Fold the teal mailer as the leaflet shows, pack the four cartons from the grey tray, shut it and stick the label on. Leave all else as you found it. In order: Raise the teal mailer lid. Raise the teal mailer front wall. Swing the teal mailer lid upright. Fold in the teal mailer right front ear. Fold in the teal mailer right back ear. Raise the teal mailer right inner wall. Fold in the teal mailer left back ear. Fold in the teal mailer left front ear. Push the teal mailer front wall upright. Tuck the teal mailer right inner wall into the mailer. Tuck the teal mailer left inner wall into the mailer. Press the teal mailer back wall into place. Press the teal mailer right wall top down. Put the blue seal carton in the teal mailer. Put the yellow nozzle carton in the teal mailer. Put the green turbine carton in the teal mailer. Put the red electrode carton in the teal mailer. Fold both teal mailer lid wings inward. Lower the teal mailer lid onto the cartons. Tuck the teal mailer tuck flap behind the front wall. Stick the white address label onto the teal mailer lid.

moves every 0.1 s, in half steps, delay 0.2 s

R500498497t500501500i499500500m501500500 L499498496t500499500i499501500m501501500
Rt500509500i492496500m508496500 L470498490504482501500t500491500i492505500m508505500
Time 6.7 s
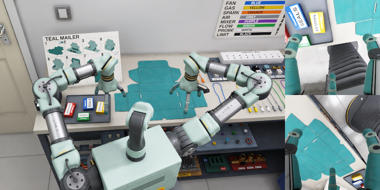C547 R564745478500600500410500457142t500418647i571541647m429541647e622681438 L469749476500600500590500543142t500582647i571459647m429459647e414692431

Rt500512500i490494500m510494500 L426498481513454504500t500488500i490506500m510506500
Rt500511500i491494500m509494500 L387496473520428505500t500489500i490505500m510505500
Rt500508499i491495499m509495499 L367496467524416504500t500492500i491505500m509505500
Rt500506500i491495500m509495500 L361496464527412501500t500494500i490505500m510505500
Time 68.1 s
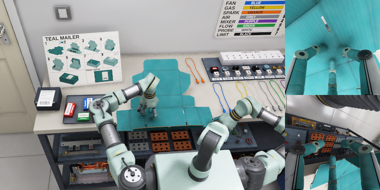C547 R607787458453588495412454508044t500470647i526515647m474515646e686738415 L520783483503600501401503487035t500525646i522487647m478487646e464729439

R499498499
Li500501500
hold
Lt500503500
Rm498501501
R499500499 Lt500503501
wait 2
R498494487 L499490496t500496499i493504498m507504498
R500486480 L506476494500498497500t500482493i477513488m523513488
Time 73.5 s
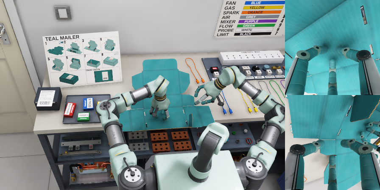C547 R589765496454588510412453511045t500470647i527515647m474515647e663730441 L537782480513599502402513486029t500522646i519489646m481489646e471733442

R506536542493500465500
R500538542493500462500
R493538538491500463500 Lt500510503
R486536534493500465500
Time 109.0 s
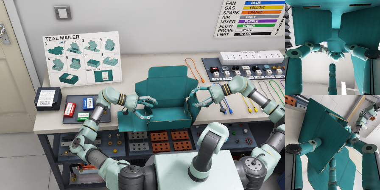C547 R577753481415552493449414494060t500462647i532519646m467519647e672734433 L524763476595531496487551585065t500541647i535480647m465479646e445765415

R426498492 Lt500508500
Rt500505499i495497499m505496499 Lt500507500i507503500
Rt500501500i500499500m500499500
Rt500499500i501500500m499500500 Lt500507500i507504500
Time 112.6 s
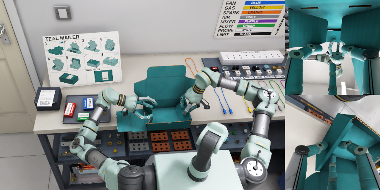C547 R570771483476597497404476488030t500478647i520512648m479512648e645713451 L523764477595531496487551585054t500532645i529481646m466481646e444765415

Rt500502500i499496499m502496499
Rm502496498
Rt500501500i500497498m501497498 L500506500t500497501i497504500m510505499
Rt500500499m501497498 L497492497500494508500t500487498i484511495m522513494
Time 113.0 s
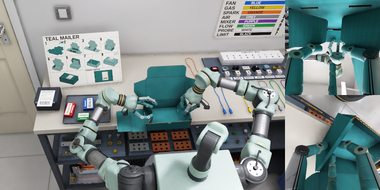C547 R570771483476597497404476488029t500479646i520511648m479511648e645713451 L523764477595531496487551585054t500532645i529481646m466481646e444765415

L494476494502490516500t500476491i470520484m535520483
L494466492506484525500t500469484i462523473m539523472
Rt500501500m501498499 L496470490507480532500t500475486i471517478m529517478
L518488493507480535500t500484492i481510488m519509488
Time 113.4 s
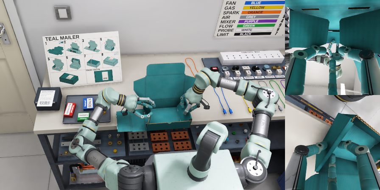C547 R570772483476597497404476488029t500478646i520510646m480510647e645713451 L523764477594534498483550585020t500520643i515491641m486492641e443764414

Rm502498499 L531500497505486532500t500510509i510492512m490492512
L531504500t500503508i505495511m495495511
Lt500495500i494502500m505501501
Lt500498502i502498503m497498503
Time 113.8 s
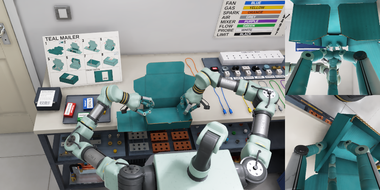C547 R570771483476597497404476488029t500477647i520510646m480510646e646713451 L524762476585551509465542584000t500510641i506498639m495499638e440758415

Ri499498500 Lt500499501i501499502m498499502
R500498497t500502499 Lt500502502i503498503
Lt500501501
Ri499499500
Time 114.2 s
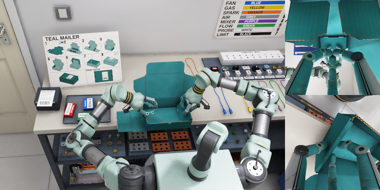C547 R570771483476597497404476488029t500477647i520510646m480511646e646713451 L526762476583555510463541583005t500510646i509495646m491495645e441757416

Rm502499500
hold
hold
R501500499t500503500 L504500499500498503500
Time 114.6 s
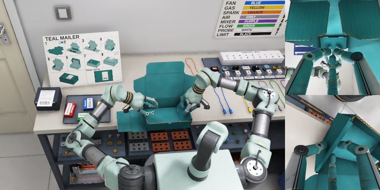C547 R570771483476597497404476488029t500477647i519511647m481511646e646713451 L526762476583555510463541583008t500511647i510494647m489494647e441757416

R503500497 L514502500500498506500
Rt500503499 L537510502500498514500
Rt500503499 L562518505500498520500
Rm500498499 L581524506499498524500
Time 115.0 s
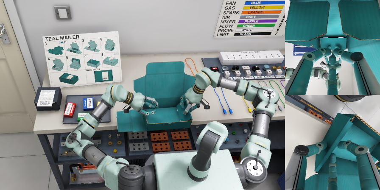C547 R570771483476597497404476488029t500477647i519511647m481511647e646713451 L527763476582556511462540583008t500511647i510494647m489494647e441757417

Rt500503499 L588528508499500524500
L585532508503500523500
L581538509507498518500
L579544508511498514500
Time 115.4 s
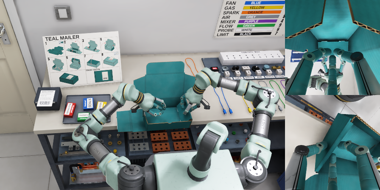C547 R570771483476597497404476488028t500478647i519512647m481512646e646713451 L538767478575565511457536583008t500511647i510494647m489494647e448754424

R500500497 L576544508514498508500
Rt500502499m500497500 L567544506511500506500
R500498497500500503500i500497499 L551540505
R501496496499500510500 L531528503
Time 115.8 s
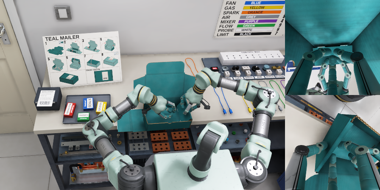C547 R570771483476597497404476488028t500478647i519512647m481512646e646713451 L551774480569571515453528584008t500511647i510494647m489494647e458755430

R503494494497500520500 L517516500
R504492496497500525500 L510506498
R503490494497500528500 L507502499
R503488494497502528500i500498500 L507502499
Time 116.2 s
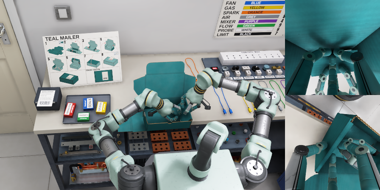C547 R570771483472596496405471488029t500478647i519511646m481511647e648715450 L558780481568571517453525585008t500511647i510494647m489494647e463758432

R503488494496502527500 L506502500
R501488496496500527500i500500501m500501500 L504502499
R501490496496500527500i500502500m500502500 L504502499
R501490496497500528500i500502500 L504502499
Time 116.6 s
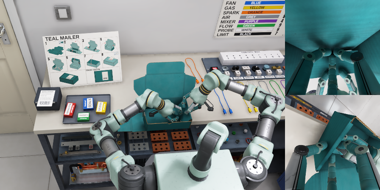C547 R571770482457590495411456490028t500477647i519509646m481509646e655720447 L559781481568571517453525585007t500511647i510494647m491494646e464759432

R503490494497500528500 L504502499
R504490496497500528500 L506500497m498500501
R504490496496500527500 L506500497
R504490499496500527500 L504498499
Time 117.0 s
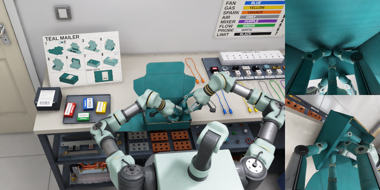C547 R571768482443582494419443490028t500478647i519511646m481511647e660726443 L560782481568571517453525585007t500511647i510494647m491494646e465759432

R504490499497500528500 L504498499m497499502
R504492499497500528500 L504498499
R504492499497500528500t500503499 L507498499
R504492499496500533500 L511496500m496498502
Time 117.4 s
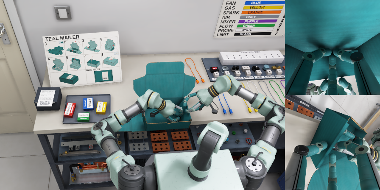C547 R572767481431572492428431492029t500477647i519511646m481511647e664731440 L561782481568571517453525585006t500511647i510494647m491495646e465759432

R507492499495500540500 L518494501
R507492499495500540500 L527492501
R507494499495500537500 L533490501m494497503
R503496497497500528500 L535488501m492496504
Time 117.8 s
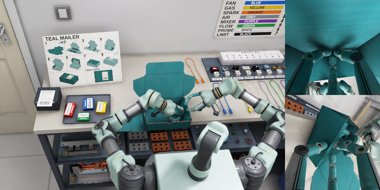C547 R573766482419558491442419493029t500477647i519511646m481511647e668738436 L562781481568571517453525585005t500511647i510494646m492496645e467759433

R497498497499500521500t500504499 L535488501m489494505
L534488500m487492506
R486500492 L535486498m484491507
Rt500504500 L531488497m481489508
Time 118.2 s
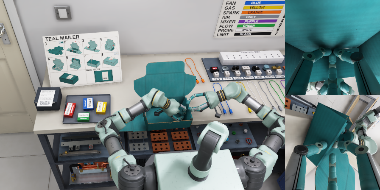C547 R575765482410543490457410495029t500477646i519511646m481511647e671744432 L566780482568572517453525585002t500512647i511495647m498499643e470758435

Li497498499m478487509
Lm475486510
Li496498499m473484510
Rt500502501 Lm471483510
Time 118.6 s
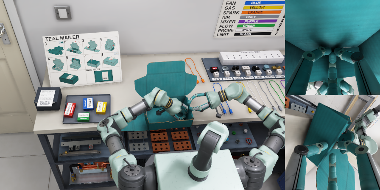C547 R576765483410542491458409495028t500479645i519511646m481511647e671745432 L569779482568571517452525584002t500513647i513495647m501501642e472758436

Li495498499m468482511
R476504490 L513494496m466480511
R476512490t500501502 L504490493i495498499m464479511
R474518492t500500502 L499492493m463478511
R474524492t500498503 L500496494i499501499m462478510
R477526492t500494504 L504504496m462478509
